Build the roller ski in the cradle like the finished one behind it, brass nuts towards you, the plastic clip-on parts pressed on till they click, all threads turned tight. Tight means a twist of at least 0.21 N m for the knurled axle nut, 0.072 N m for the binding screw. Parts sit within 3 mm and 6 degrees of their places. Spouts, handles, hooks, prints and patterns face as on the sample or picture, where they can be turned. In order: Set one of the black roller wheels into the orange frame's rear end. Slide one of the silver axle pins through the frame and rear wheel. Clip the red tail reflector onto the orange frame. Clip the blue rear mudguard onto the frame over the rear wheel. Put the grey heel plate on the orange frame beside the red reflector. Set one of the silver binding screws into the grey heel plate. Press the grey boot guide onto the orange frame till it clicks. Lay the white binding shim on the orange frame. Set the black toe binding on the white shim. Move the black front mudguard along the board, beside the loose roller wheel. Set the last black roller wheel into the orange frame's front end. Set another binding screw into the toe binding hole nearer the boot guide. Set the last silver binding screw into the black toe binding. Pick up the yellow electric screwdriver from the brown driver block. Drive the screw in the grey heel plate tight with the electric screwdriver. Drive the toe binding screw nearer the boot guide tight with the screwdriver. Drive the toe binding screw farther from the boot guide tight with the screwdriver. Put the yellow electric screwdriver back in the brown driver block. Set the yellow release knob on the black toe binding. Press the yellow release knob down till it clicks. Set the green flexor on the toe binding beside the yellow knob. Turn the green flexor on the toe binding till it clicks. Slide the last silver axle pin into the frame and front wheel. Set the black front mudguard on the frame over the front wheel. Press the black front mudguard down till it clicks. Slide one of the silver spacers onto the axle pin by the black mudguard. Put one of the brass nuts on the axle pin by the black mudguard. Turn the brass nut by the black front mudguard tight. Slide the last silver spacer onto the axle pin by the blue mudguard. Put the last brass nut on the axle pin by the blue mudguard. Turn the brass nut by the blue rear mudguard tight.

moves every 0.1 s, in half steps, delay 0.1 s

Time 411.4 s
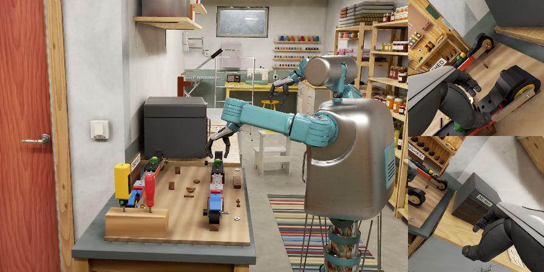C512 R592568784483598506407482531021t515522625i515572626m506544574e685560788 L519621718500600500600500497047t516484624i524423626m507422625e531560646

L500500500
hold
hold
Lt504498501i500496500
Lt528484499i501478498m500488503
Lt549462487i501459490m499461500
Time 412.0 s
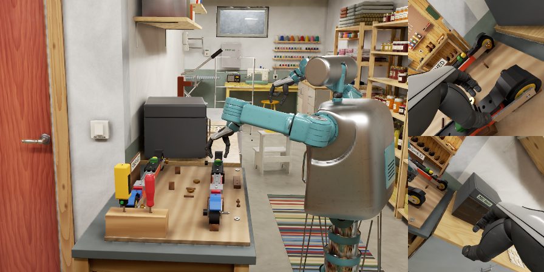C512 R592568784483598506407482531021t515522625i515572626m506544574e685561788 L519621718500600499600500497047t516484624i524422626m507422625e531560647

Lt550442469i502444476m498439488
Lt524432455i501455475m498440476
Lt496444460i501474481m498461477
Lt485466475i500491491
Lt493489492i499502502m499496496
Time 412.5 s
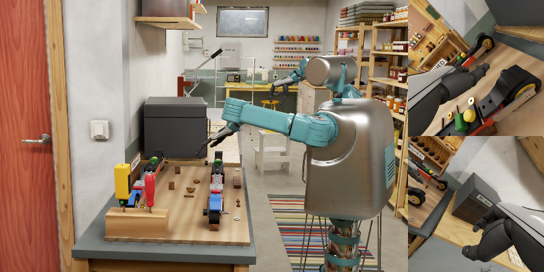C512 R592568784483598506407482531021t515522625i515572626m506544574e685561788 L519621718500600499600500497041t571412584i527360601m505353609e531560647

Lt495505505i494521516m499522515
Lt492521512i490551526m499569519
Lt480535512i492578520m501600488
Lt469544501i496566508m502584459
Lt471538495m502543455
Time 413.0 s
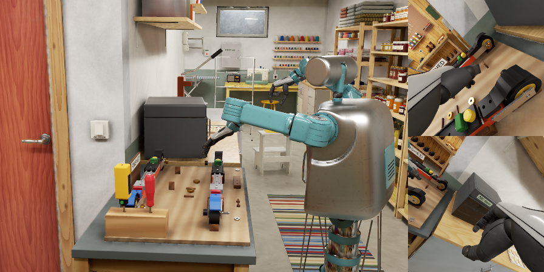C512 R592568784483598506407482531021t515522625i515572626m506544574e685561788 L519621718500600499600500497000t552416588i517407627m504413623e531560647

Lt479525492
Lt490510495i500503499
Lt495503496i500503499m501500494
L500504500t498503499i501505498
L500508500
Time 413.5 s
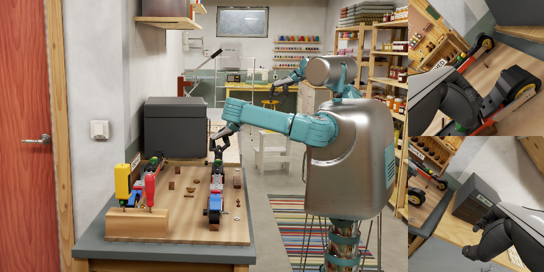C512 R592568784483598506407482531021t515522625i515572626m506544574e685561788 L519621718500600499600500497000t523453581i517448626m506456578e531560647

L500514500503500499500i501504499
L500520500i500501500
L500522500
L502522501
L504526501i500501500
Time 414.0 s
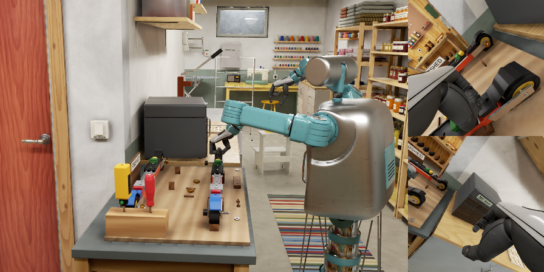C512 R592568784483598506407482531021t515522625i515572626m506544574e685561788 L518625718500600501600500497000t521456581i517453624m507456574e531562646

L504534501i500501500
L506538500497502497500
L508540501i499496501
Li499496501
Li499497501
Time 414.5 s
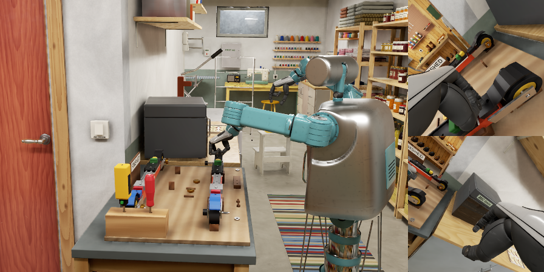C512 R593568783483598506407482531021t515522625i515572626m506544574e685560788 L518626718498600502600502497000t521457581i518457623m507456574e530563646

Li499496501
L508532502
L508524502i499495502
L506512502i499495502
L506500502i499495502
L504488501i499493502e503486503
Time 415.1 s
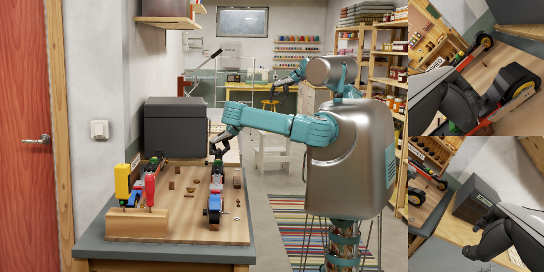C512 R592568784483598506407482531021t515522625i515572626m506544574e685561788 L518625718499600501600501497000t521457581i518455624m507456574e530563646

L502480501i499493502
L500480500i500498501
L498488499i500501500
L498496499
hold
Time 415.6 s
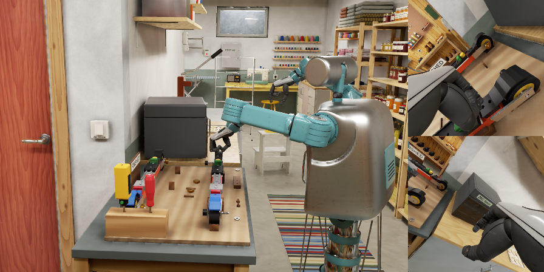C512 R592568784483598506407482531021t515522625i515572626m506544574e685561788 L519622719500600500600500496000t521456581i517450625m507456574e531560646

hold
L499490496500502500500
L498480487501504503500
L496462467501512503500
L491446444501520504500
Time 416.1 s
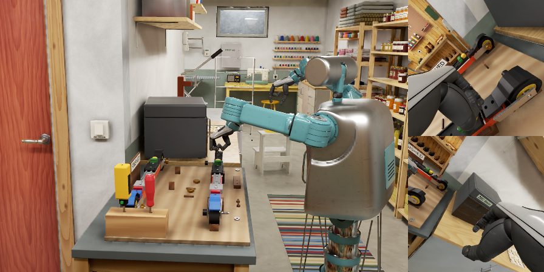C512 R592568784483598506407482531021t515522625i515572626m506544574e685561788 L518620717500600500600500495000t521456581i517453624m507456574e530559645

L488436427503526505500
L486434415503530505500e486464382
L485432411503530505500e495468374
L487432412502530507500e504478373
L488436416502530507500
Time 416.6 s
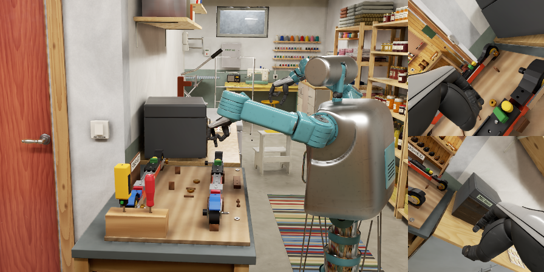C512 R592568784483598506407482531021t515522625i515572626m506544574e685561788 L515603698495600503596506472000t521456581i517453624m507456574e526551618

L486440422503528505500
L486444426501526504500
L489446431501524504500
L490448434501524504500
L488450433501524503500
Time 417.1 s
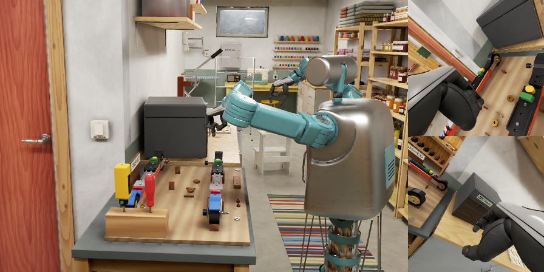C512 R592568784483598506407482531021t515522625i515572626m506544574e685561788 L512587678491599507585512449000t521456581i517453624m507456574e531551589

L488450433501524503500
L488450435503522505500
L489452437503522505500
L490456440501520504500
L492466455499516504500
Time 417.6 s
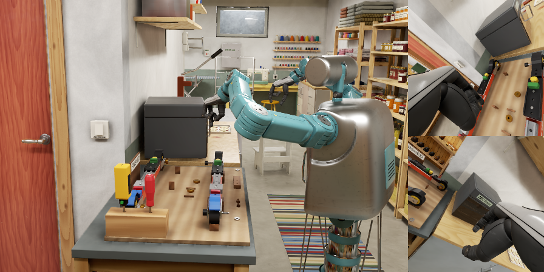C512 R592568784483598506407482531021t515522625i515572626m506544574e685561788 L509574661489599512572516433000t521456581i517453624m507456574e540557571

L495478471499510502500
L498490487
L499496496500502500500
hold
hold
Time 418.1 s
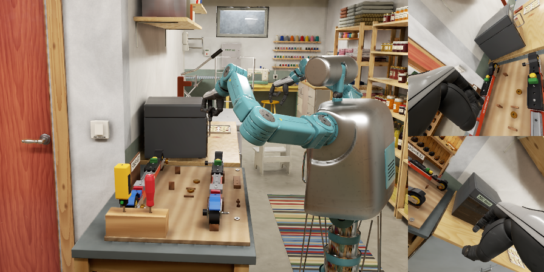C512 R592568784483598506407482531021t515522625i515572626m506544574e685561788 L508569654488598513566518427000t521456581i517453624m507456574e543559566

hold
B500504499
B498514495
B495529490
B492543486
B491552484
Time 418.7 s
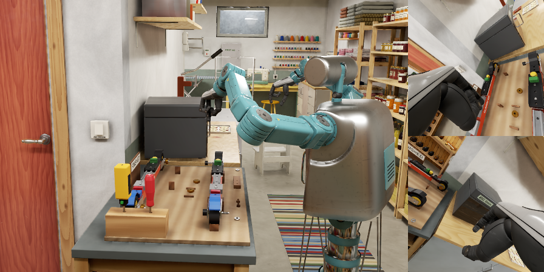C512 R592569780483598506407482532021t515522625i515572626m506544574e685561782 L505569651488598513564517426000t521456581i517453624m507456574e539559562

B490556482
B491554482
B492548484
B493538487
B495525492
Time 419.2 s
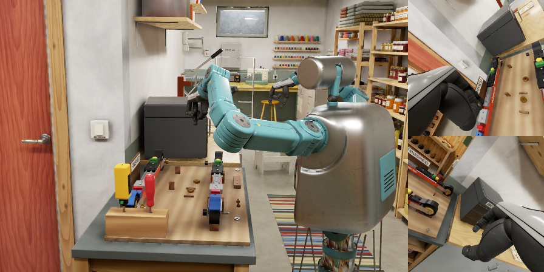C512 R587568755484598507409482538021t515522625i515572626m506544574e681561752 L493569633489598514560518422000t521456581i517453624m507456574e521559543

hold
hold
hold
hold
hold
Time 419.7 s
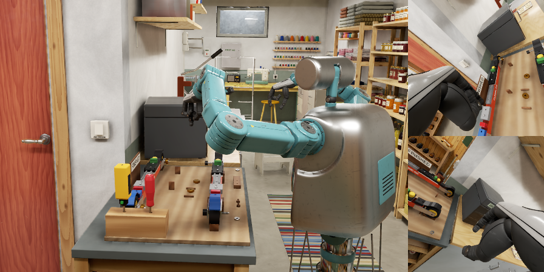C512 R587569751484598507410482539021t515522625i515572626m506544574e679560746 L490569630489598514558518421000t521456581i517453624m507456574e517559539

hold
hold
hold
Rt499496501i499505501
Rt499486501i499516501
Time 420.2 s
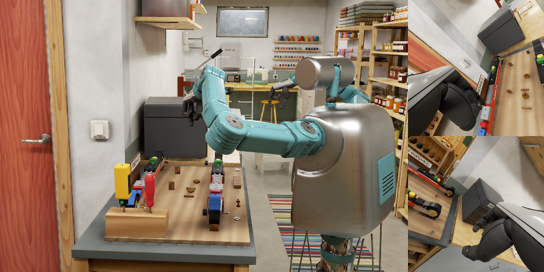C512 R587568751484598507410482539021t515522625i515572626m506544574e679560746 L490569629489598514559518421000t521456581i517453624m507456574e517559539

Rt500475501i500526500
Rt500471498i500528497
Rt501478497i501519497
hold
hold
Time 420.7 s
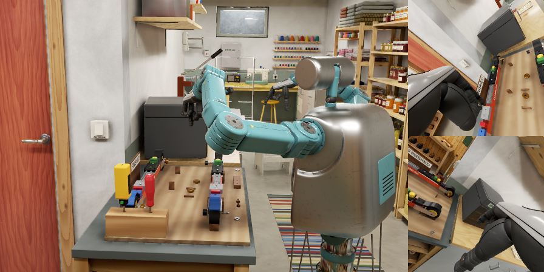C512 R586568751484598507410482539066t515492624i515603625m506544574e679560746 L490569629489598514559518421000t521456581i517453624m507456574e517559539

hold
R494512500500504500500t500503501i500497501
R484526499498512499500t500508501i500491501
R468550500497522497500t500511501i500487501
R458568501495530496500t500512501i500488499
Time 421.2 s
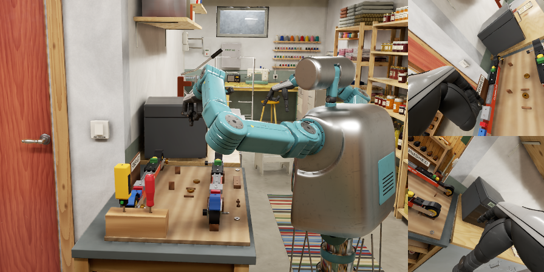C512 R585571751484598507411483543067t516491624i515601625m506544574e679561746 L490569629489598514559518421000t521456581i517453624m507456574e517559539

R449580500495534496500t500510498i500490492
R448584500495536496500t500511492i500488484
R448584500495536496500t500512485i501489484
R448584500497536497500t500510484i501490489e427506512
R449582500497536497500t500509489i501490496e424510509
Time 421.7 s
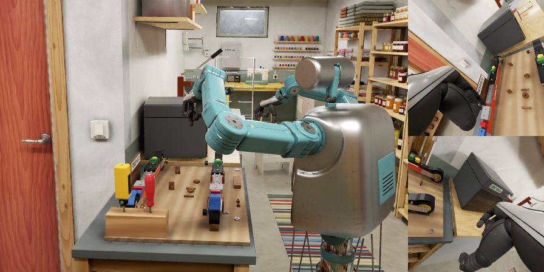C512 R573591751490599506428489568036t516510618i516579612m506544574e664562750 L490569629489598514559518421000t521456581i517453624m507456574e517559539

R452578499496534499500t501511494i500498499e423514504
R454574500494532498500t501509498i500496500
R456570500495530496500t500502499i500496499
R458568499497528497500t500498500i500498500
R458568499497528497500t500501500i500499500
